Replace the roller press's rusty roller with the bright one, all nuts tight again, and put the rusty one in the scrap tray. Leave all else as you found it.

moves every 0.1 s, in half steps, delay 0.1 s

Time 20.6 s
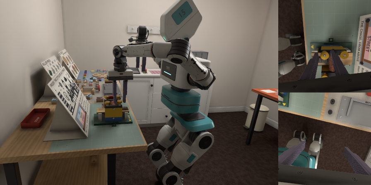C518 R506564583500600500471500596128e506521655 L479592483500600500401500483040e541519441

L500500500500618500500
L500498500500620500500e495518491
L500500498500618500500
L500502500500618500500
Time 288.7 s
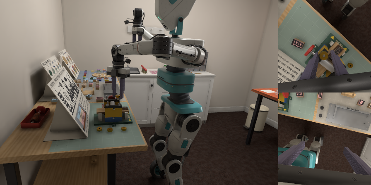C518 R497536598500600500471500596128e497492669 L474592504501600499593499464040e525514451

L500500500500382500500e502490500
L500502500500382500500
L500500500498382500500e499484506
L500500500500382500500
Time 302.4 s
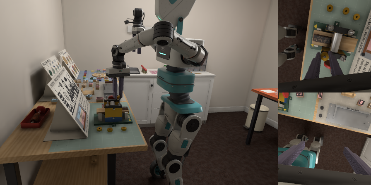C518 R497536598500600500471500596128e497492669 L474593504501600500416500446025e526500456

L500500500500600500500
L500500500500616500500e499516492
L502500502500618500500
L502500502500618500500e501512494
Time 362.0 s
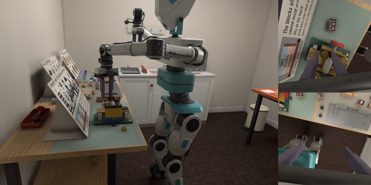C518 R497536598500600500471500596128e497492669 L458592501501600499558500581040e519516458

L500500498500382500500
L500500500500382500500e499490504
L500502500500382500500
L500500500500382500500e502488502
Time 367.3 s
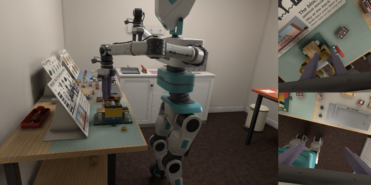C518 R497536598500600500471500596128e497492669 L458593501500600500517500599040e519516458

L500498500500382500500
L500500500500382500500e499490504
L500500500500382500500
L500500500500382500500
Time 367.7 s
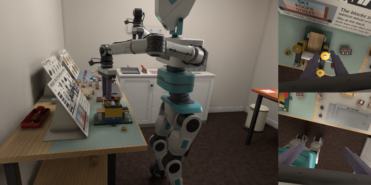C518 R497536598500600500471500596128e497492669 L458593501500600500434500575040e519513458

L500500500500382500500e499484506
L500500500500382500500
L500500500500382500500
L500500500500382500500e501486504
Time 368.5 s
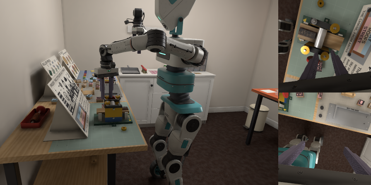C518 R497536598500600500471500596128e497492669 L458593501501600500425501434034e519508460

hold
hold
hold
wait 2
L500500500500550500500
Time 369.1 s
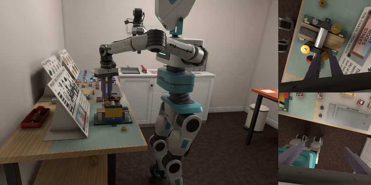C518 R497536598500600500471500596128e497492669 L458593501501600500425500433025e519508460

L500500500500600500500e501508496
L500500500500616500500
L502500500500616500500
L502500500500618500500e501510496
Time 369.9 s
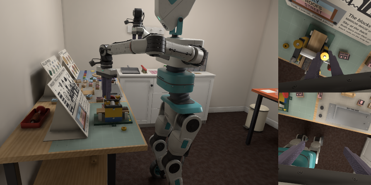C518 R497536598500600500471500596128e498492669 L458593501500600499444500583025e519513459

L504500499500618498500e501510496
L506500499500618498500
L506500499500618498500e500506498
L507500497500618498500
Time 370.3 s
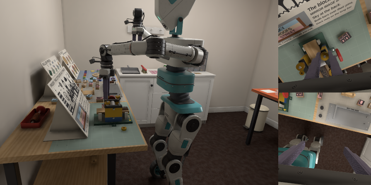C518 R497536598500600500471500596128e498492669 L458593501499600500519500598025e519515458

L505500497500618498500
L505500497498618498500e500508498
L505500495498618498500
L505500495498618498500e500502500
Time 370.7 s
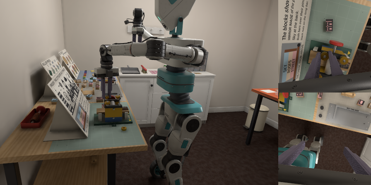C518 R497536598500600500471500596128e498492669 L458593501499600500589500547025e519517457

L503500494498618498500
L503500494498618498500
L503500494498618500500e500506498
L501500494498618500500
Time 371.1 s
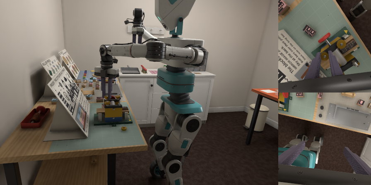C518 R497536598500600500471500596128e498492669 L458593501500600500592500460025e519519457

L501500494498616500500e498502502
L501500496498616500500
L501500496498610500500
L501500496498570500500e500502500
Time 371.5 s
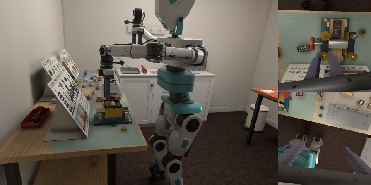C518 R497536598500600500471500596128e497492669 L458593501500600500528500404025e519520457

L501500496500528500500
hold
hold
L500500498498504500517
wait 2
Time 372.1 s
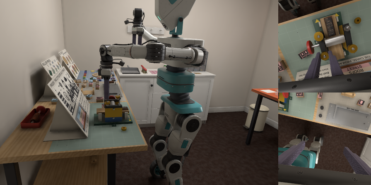C518 R497536598500600500471500596128e497492669 L458593501500600500509500400025e519520457

hold
hold
L500500500500502500500
hold
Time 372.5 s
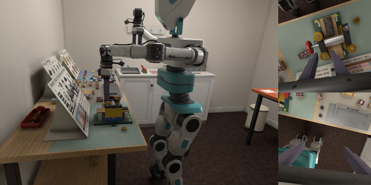C518 R497536598500600500471500596128e497492669 L458593501500600499508499400042e519520457

hold
L500476500
L502450498500494500500
L513442484500458500500e516464486
L526452464500420500500e529468470
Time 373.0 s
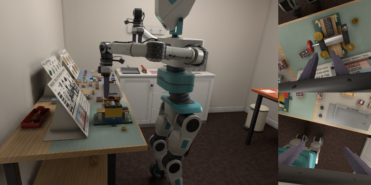C518 R497536598500600500471500596128e497492669 L459586500500600500513500401042e520516456

L542472440500402500500e549482449
L555490422500396500500e565488438
L563498413500394500500e575492435
L563502415500394498500
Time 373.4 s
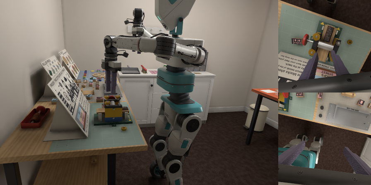C518 R497536598500600500471500596128e497492669 L469581486500600500577500436042e534513443

L557514422500394498500
L550530431498394498500
L539558446498392498500e545518473
L527582460500392500500e529524482
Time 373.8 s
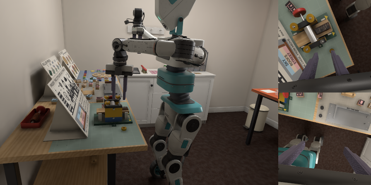C518 R497536598500600500471500596128e498492669 L481586470500600500599500512042e548516434

L521594469500394500500e523532485
L521594473500400500500e518534489
L516578478498418500500e513528492
L511556484498440500500e505520497
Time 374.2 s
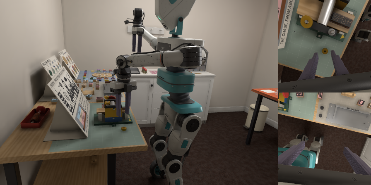C518 R497536598500600500471500596128e497492669 L486606463500600500563500578042e552523431

L506528491500468500500
L502508498
L500500500500498500500
hold
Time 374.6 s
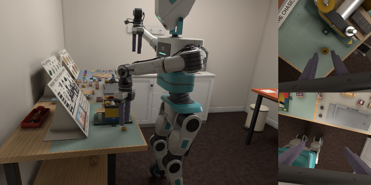C518 R497536598500600500471500596128e497492669 L487611461501600500545500589042e552524431

hold
L499524504
L497546506
L500548502
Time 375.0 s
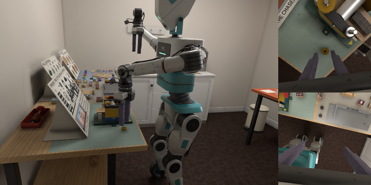C518 R497536598500600500471500596128e497492669 L487615462501600500545500589042e551526432

L500534500
L500518500
hold
hold
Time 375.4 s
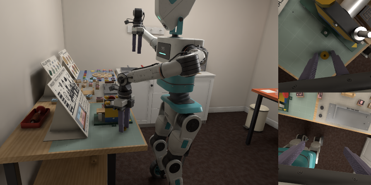C518 R497536598500600500471500596128e497492669 L487621462501600500545500589042e550528432

L500500500500500500460
L500500500500500500460
L500500500500500500460
L500502500500500500464
hold
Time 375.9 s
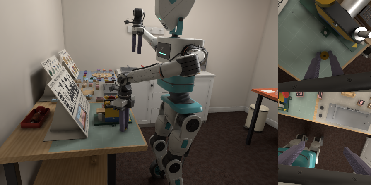C518 R497536598500600500471500596128e497492669 L487621462501600500545500589026e550528432

hold
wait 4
L500470500500486500500
L500438502500466500500e513470496
L497420508500432502500e509464497
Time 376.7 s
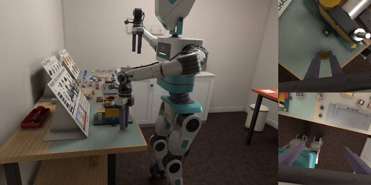C518 R497536598500600500471500596128e497492669 L487614462500600500534500594026e552525432

L496416513500400500500e500468502
L493418517500386498500e500470502
L493424517500384500500e495468505
L493428519500384500500
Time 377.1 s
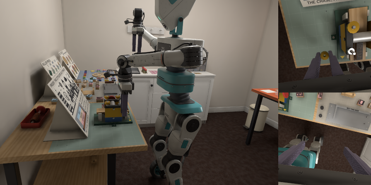C518 R497536598500600500471500596128e497492669 L485597465500600499455501589026e552518432

L490432523500382500500
L486446534500382500500
L480458545500382500500e466474521
L477474555500382500500e461470526
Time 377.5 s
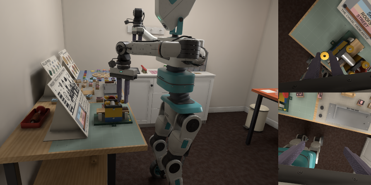C518 R497536598500600500471500596128e497492669 L483585471500600499405501532026e549514434

L476486559500386502500e459478528
L485504544500404502500e470490520
L492516523502428500500e484500510
L497516508502460500500e495500503
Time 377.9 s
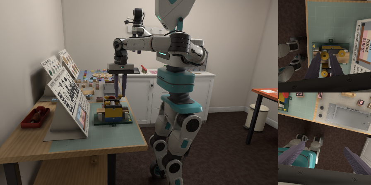C518 R497536598500600500471500596128e497492669 L479584482501600499413500451026e540510440

hold
hold
hold
hold
L500514500
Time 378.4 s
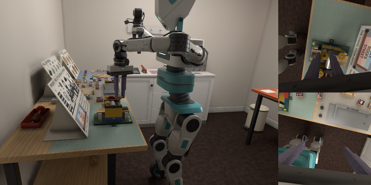C518 R497536598500600500471500596128e497492669 L479585482500600500415500447026e540509440

L500526500
L500530500
L500526500500506500500
L500516500500542500500
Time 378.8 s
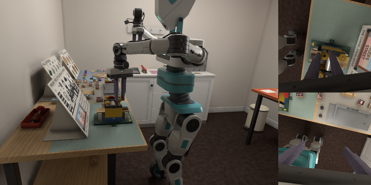C518 R497536598500600500471500596128e497492669 L479589482500600500415500447026e539511440

L500506500500572500500
L500502500500554500500
L500502500500520500500
hold
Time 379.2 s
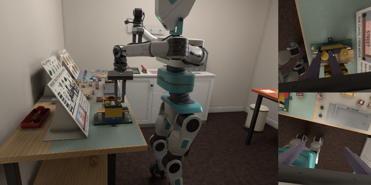C518 R497536598500600500471500596128e497492669 L479591482500600500402500480025e539514439

hold
L500504500500550500500e500500500
L502506498500600500500
L502506498500616500500
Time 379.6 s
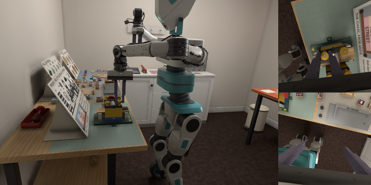C518 R497536598500600500471500596128e497492669 L479591482500600500400500496025e539513439

L502506498500618498500e500508498
L502506498500620498500
L502504498500620500500e500502500
L502504498500618498500
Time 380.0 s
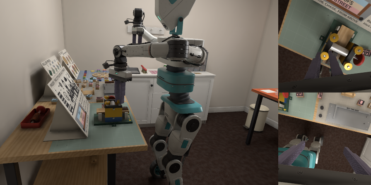C518 R497536598500600500471500596128e497492669 L478591482500600500434500575025e539515439

L502504498498618498500
L502504498500618500500
L502504498500620500500e502502498
L503504496498620500500
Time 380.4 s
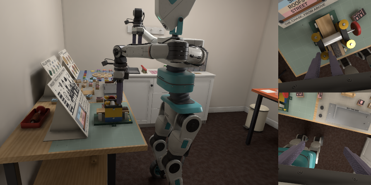C518 R497536598500600500471500596128e497492669 L478591483500600500529500596025e539517439

L503502496498618500500
L503502496498618498500
L503502496498620500500e500500500
L503502496500620500500
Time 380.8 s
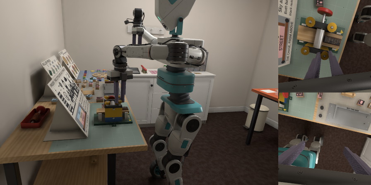C518 R497536598500600500471500596128e498492669 L478591483500600500588500547025e539518438

L503502496500618500500
L503502496498618500500e500502500
L503502496498618500500
L501502496500618500500
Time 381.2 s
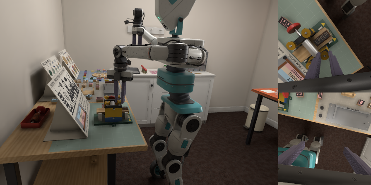C518 R497536598500600500471500596128e498492669 L479591483500600500587500450025e539519438

L501502496500620500500e500502500
L501502496500620500500
L501502496500618500500
L501502496500618500500
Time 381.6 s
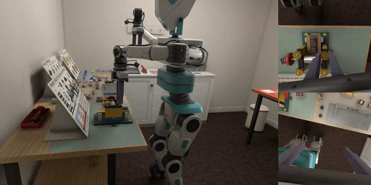C518 R497536598500600500471500596128e498492669 L479592482500600500514500401025e539520438

L500502498500610500515e500498500
L500502498500568500500
L500502498500524500500
hold
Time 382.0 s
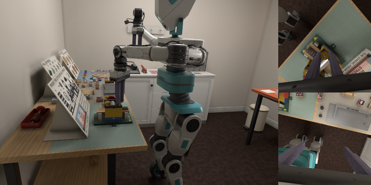C518 R497536598500600500471500596128e498492669 L479592482500600500453500412027e539520438

hold
hold
L500500500500492500500
L500500500500450500500
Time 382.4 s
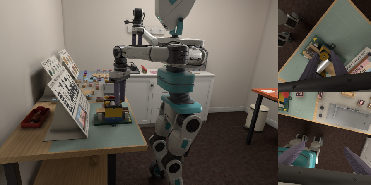C518 R497536598500600500471500596128e498492669 L479592482500600500453500412040e539520438

L500500500500404500500
L500500500498386500500
L500500500498382500500e498494502
L500500500500382500500
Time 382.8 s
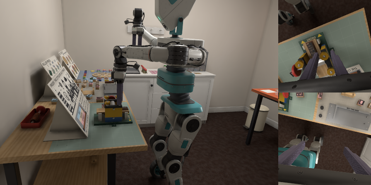C518 R497536598500600500471500596128e497492669 L479592482500600499521499402040e539520438

L500500500500382500500e502490500
L500500500500382500500
L500498500500382500500
L500500500500380500500
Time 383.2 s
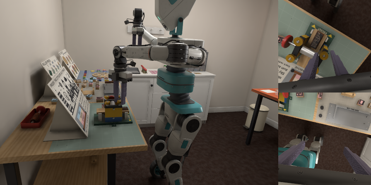C518 R497536598500600500471500596128e498492669 L479592482501600500584499445040e539519438

L500502500498380500500e498494502
L500500500498382500500
L500498500500382500500e502488500
L502500500500382500500
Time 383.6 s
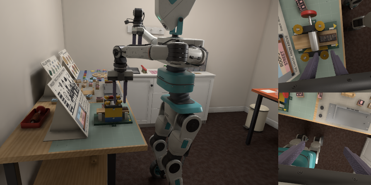C518 R497536598500600500471500596128e497492669 L479592482500600500595500532040e539518439

L500500500500382500500
L500500502500382500500
L500500500498382500500e500490502
L500500500498382500500
